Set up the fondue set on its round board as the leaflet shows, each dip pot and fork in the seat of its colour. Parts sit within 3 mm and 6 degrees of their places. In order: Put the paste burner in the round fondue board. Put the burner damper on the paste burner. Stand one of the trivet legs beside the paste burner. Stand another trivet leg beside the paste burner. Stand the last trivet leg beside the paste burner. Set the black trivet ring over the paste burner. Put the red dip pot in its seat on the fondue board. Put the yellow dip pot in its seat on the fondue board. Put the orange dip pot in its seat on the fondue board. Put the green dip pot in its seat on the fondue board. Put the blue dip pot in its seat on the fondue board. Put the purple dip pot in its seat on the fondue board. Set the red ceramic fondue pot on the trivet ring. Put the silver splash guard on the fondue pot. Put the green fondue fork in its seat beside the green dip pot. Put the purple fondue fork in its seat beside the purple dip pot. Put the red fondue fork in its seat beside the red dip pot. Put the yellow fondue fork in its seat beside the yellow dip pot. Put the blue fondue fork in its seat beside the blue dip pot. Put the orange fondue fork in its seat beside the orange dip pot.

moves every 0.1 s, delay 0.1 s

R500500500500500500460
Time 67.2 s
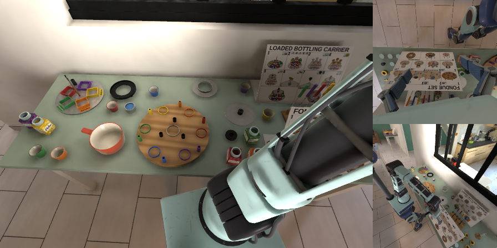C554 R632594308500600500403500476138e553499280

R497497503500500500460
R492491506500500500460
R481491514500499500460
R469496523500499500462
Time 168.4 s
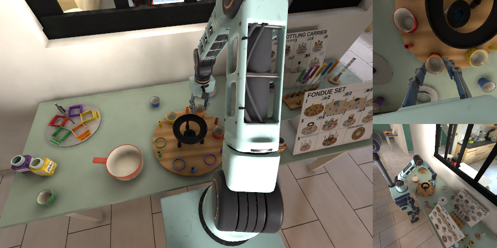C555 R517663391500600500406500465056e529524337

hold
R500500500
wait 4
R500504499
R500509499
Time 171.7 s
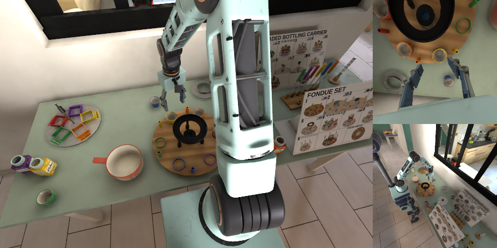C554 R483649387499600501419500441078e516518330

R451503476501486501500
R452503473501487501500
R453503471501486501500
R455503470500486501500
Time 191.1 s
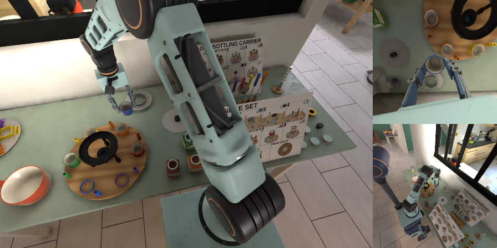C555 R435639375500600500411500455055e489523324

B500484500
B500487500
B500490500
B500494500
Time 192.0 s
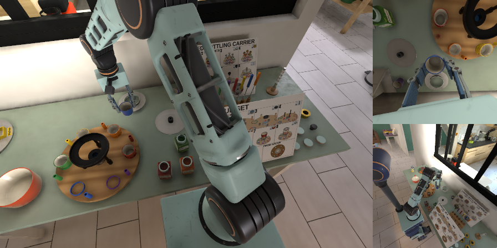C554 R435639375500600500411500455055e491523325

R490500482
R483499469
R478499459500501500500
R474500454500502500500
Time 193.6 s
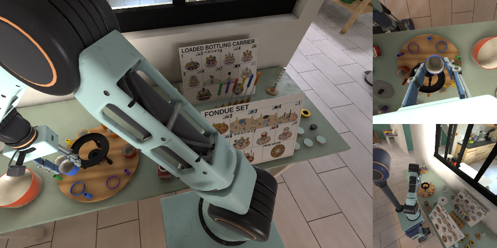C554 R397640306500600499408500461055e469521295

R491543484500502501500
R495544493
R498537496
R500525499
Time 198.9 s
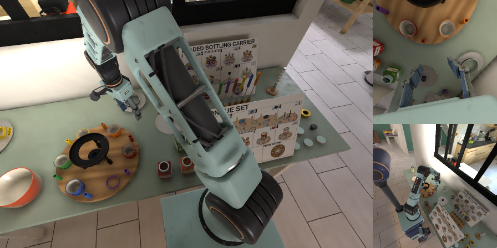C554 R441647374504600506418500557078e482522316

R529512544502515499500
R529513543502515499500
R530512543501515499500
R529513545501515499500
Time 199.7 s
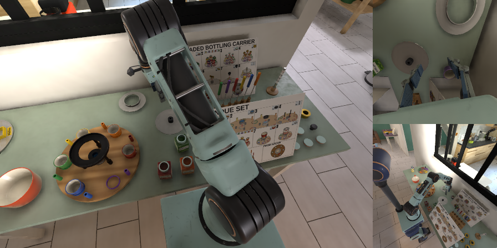C554 R467657412510599505451501587078e486542338

R525514539501509499500
R521513532501506499500
R515511523
R509509514
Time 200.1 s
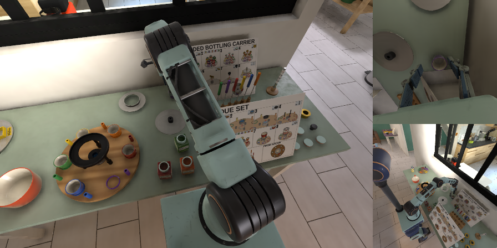C555 R477663429511599503464501593078e491559349

R504506507
R501503502501500500500
hold
hold
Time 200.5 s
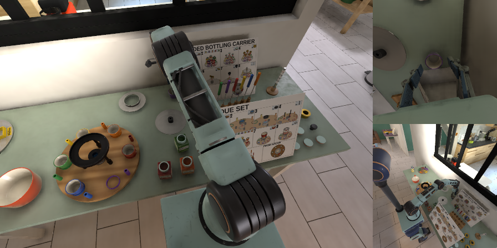C555 R480666433511599504465501594078e493564351

hold
hold
R502505500
R503510499
R503514498
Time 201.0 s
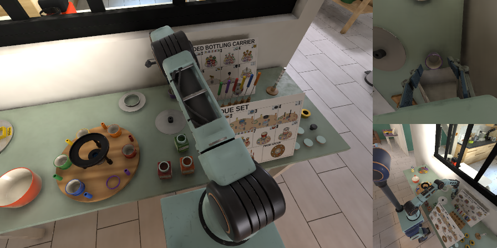C554 R480667433511599504465500594078e493563351

R501515498
R500513500
R500509500
hold
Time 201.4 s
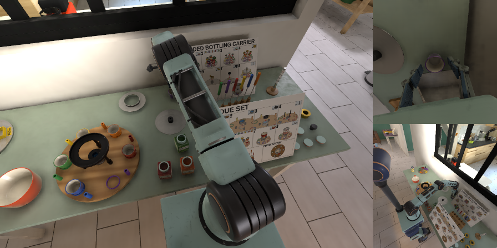C554 R481673432511599504465500594078e493567352

hold
hold
R500500500500500500460
R500500500500500500460
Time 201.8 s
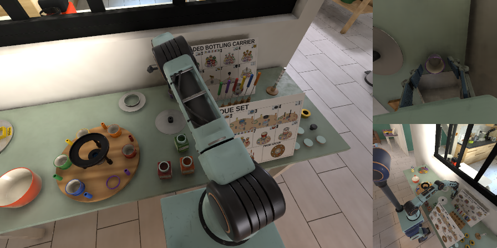C554 R481674432511599504465500594078e493567352

R500500500500500500460
R500500500500500500460
R500500500500500500460
R500500500500500500490
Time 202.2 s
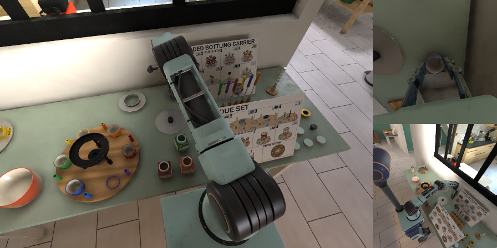C554 R481674432511599504465500594056e493567352

R500500500500500500490
R500500500500500500490
R500498500
R500495500
R498488494
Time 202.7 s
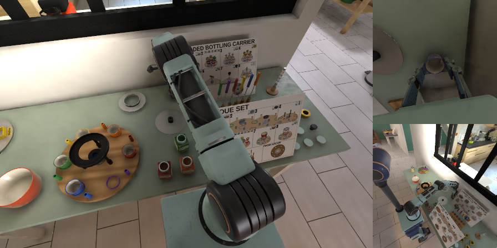C555 R481673432511599504465500594056e493567352

R495480484500499500500
R491477471500495500500
R487480457500491500500
R485485450500488500500
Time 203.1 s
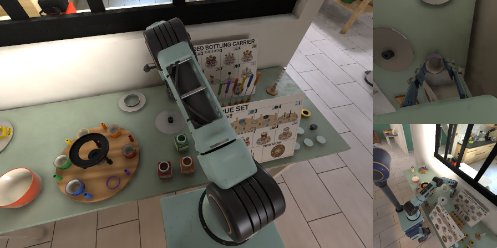C554 R478666423511599505460499592056e491554347

R484488446499486499500
R485491447499486499500
R484493446499485500500
R484493447499486500500e499471474
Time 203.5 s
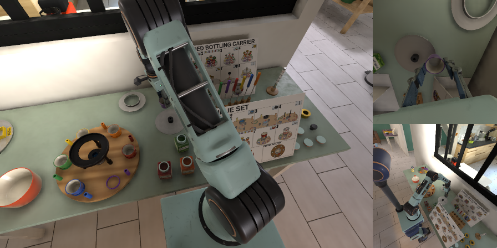C554 R472661400509599509442498581056e487535333

R483493446499486499500
R484494448499486499500
R483494447499485500500
R483494448499485500500
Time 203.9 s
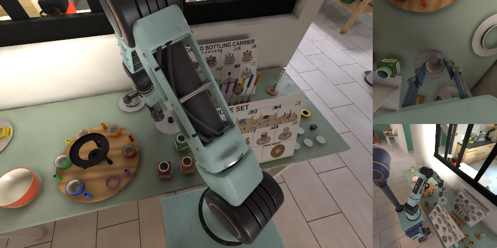C554 R464658377508599510425499567056e486523321

R482494448499486500500
R481494448499486500500
R480494447499485499500
R479494449499486499500
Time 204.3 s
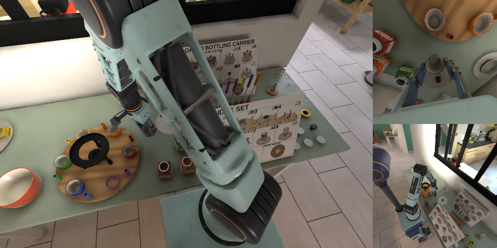C554 R456655354505599512413499548056e485515308

R479494450499486500500
R477494450499486500500
R474493450500485500500
R471494452500485500500
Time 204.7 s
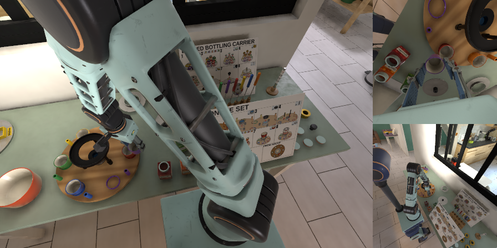C554 R447653332503599512404499529056e483510295

R468495454499485500500
R466500458499486500500
R465508461499487500500
R470518469500489501500
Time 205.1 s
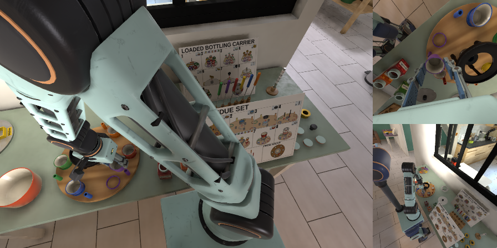C554 R433652312501599513400500507056e480510286

R480526480500493501500
R490526490500496501500
R496520497
R499511499
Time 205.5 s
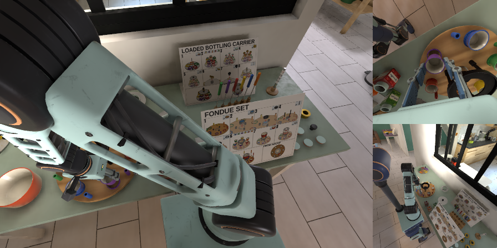C555 R425662304499599513400500497056e470517282

R500504500
hold
hold
hold
hold
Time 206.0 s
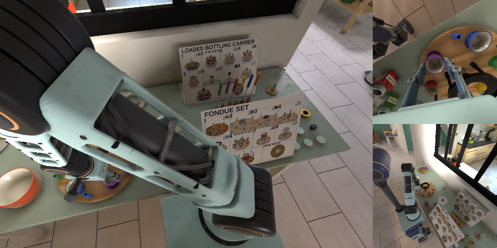C554 R425664304499599513400499497056e468518282

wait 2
R500504499
R500507498
R500508498
R500506499
R501505500
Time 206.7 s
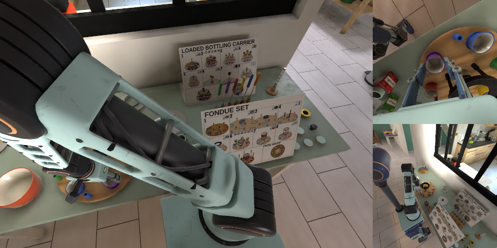C554 R425667304499599513400499498056e467520282

R500503500
R500503500
R500503500
hold
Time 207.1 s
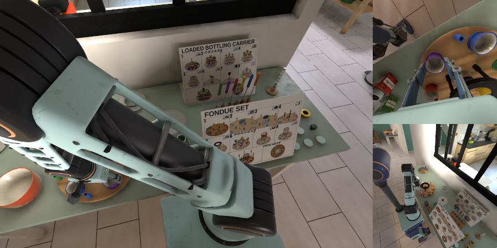C554 R425668304499599513400499498056e465521282

hold
hold
R500500500500500500513
hold
hold
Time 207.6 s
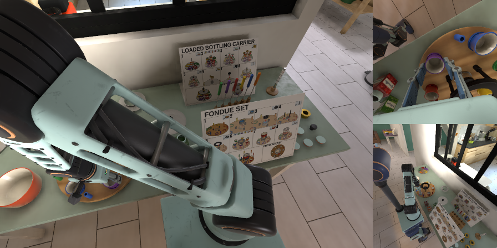C554 R425669304499599513400499498056e465521282

hold
hold
hold
R500494500
R500482500
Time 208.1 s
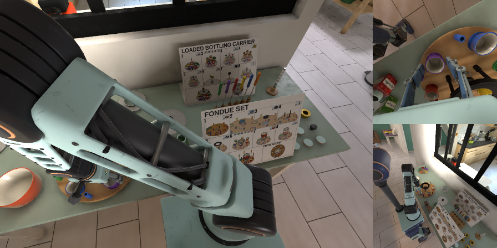C554 R425669304499599513400499498069e465521282

R494475500499500500467e517486505
R485476499e512491506
R470481499499499501500
R455486497498497502500
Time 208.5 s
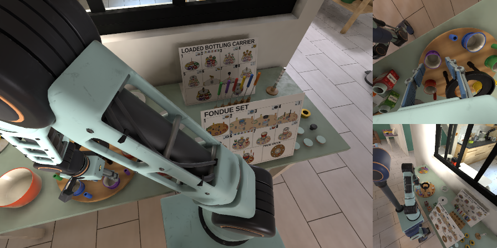C555 R421659303498599512400499497054e470517284

R449492497497497502500
R444495496497497502500
R444497496497497502500
R445499496497497503500
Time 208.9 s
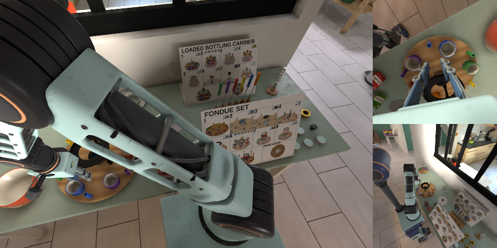C555 R401655302496600508400496493036e465522286

R445500497496497504500
R444500497497497504500
R444501496497497503500
R445502495497497503500
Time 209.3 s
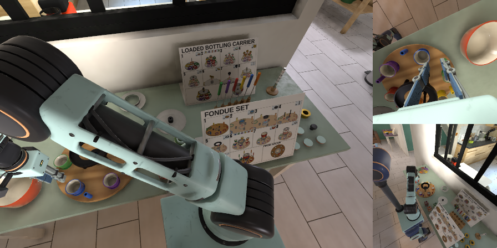C555 R375655300492600503401492489036e452540289

R452503497497498503500
R458503497498498503500
R469505498
R479506499500499502500
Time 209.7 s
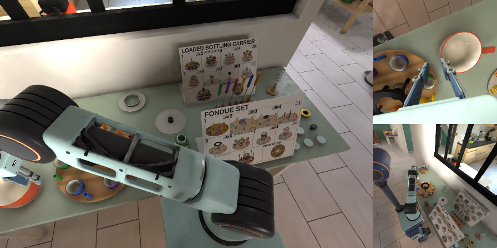C555 R357656299490600499401490486036e446554290

R489504499
hold
R499500500
hold
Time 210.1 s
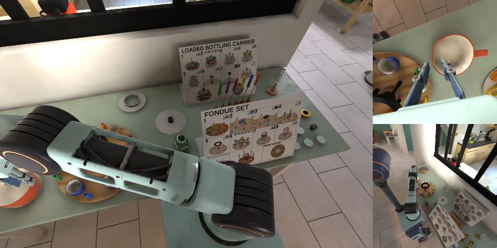C554 R352657298489599498402489486036e443562289

hold
hold
R500507503
R501516505
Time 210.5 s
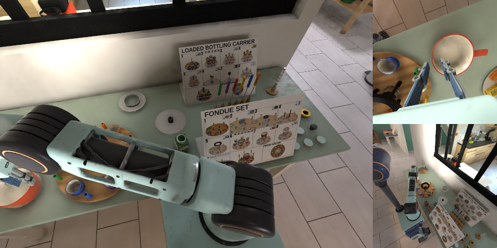C554 R351658299488599498402488486036e443561289

R501523504
R500524501
R500520500
R500514500
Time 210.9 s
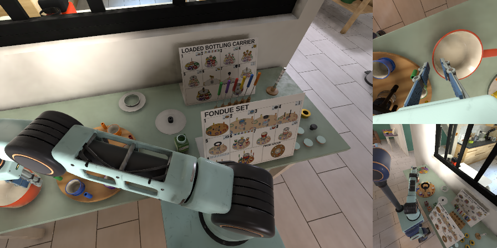C554 R352667300489599498402489486036e442566290

R499506500
hold
hold
R501500500500500500464
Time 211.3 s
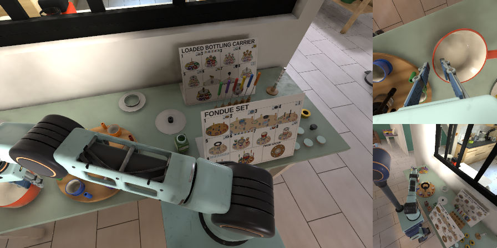C554 R352670300488599498402488486036e441569290

hold
R500500500
hold
hold
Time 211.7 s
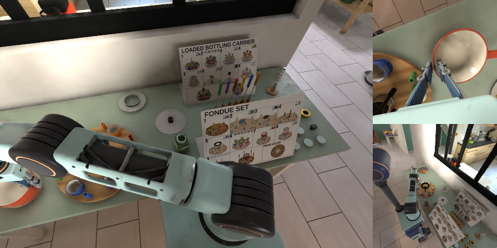C554 R352670300488599498402488486010e441569290

hold
hold
hold
R500499500
R500496500
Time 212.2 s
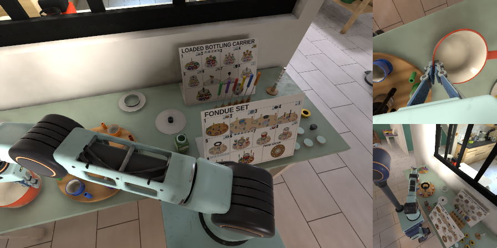C554 R352670300488599498402488485003e441569290

R500491500500500500500
R500480501500495500500
R499470502500490502500
R501468503500485502500
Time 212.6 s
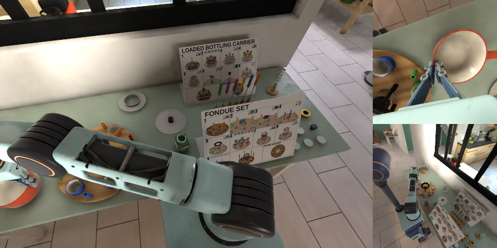C554 R353663300490600498403490478003e442566290

R503473504500482502500
R503478505499482502500
R504479506499482501500
R505479507500481501500
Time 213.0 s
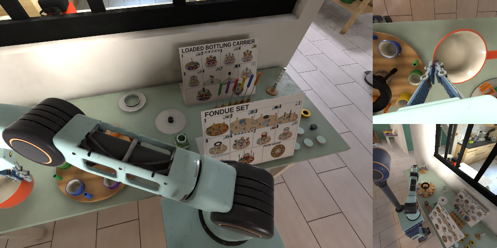C555 R354654302491599495411490455003e444561293

R506480508500481502500
R508481509499482502500
R509482510499482501500
R509484511499482501500
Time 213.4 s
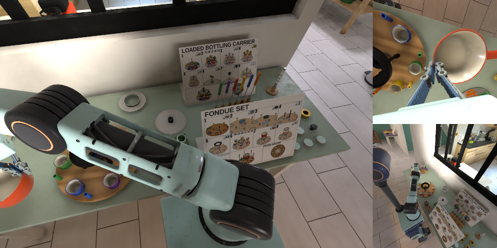C555 R358646306493600493430490429003e447556297

R510485512499481501500
R512486513499481501500
R512487513499482501500
R512488513499482501500
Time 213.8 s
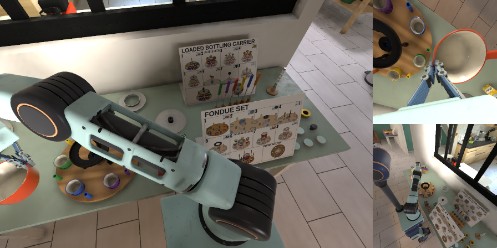C555 R362641311496600492451491413003e449553300

R513490514499482501500
R513491514498481501500
R513491515498481501500
R514492515499481501500
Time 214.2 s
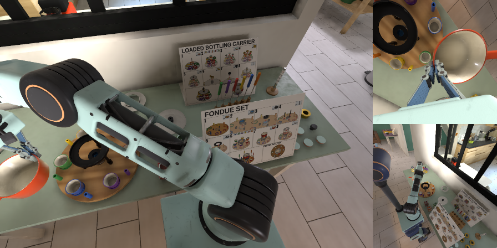C554 R367638317498600491478490403003e453550305

R514493515499482501500
R513493514498482500500
R514494515498482500500
R514494515498482500500
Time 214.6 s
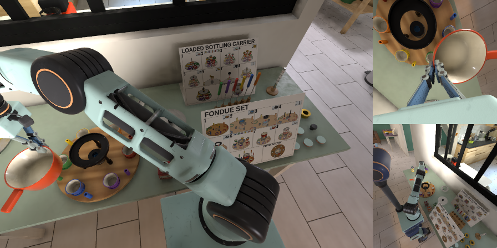C555 R373636324500600491507491401003e456547310

R514494514498482500500
R514494515498482500500
R514495516498482500500e510500514
R514495515498482500500e509501514
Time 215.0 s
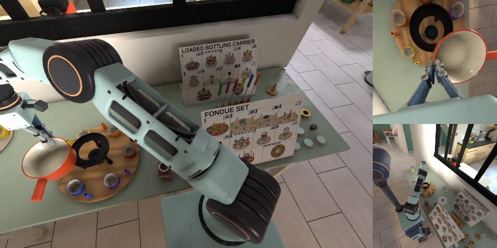C554 R379634331503600491534491406003e460545314

R515496515498482500500
R514497514498482500500
R514498514498482499500
R515502515498485499500
